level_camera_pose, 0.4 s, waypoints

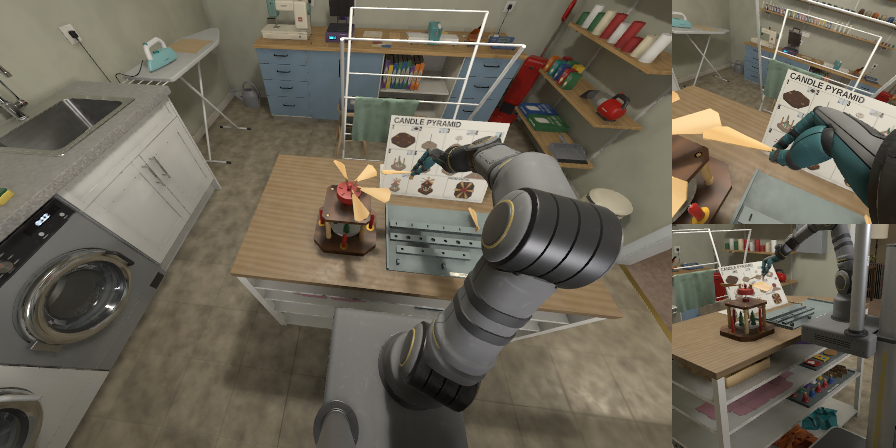R 239 461 527, -49 86 11, 19 -2 98, 0, tips 13 31 105, 14 43 105, 5 38 53. Base. Camera 709, 0 81 58, 100 0 0
R560615382451586511519498598000t500500500i500500500m500500500 B500500500

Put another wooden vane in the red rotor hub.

R531607378450585486469498595000t502511497i501496498
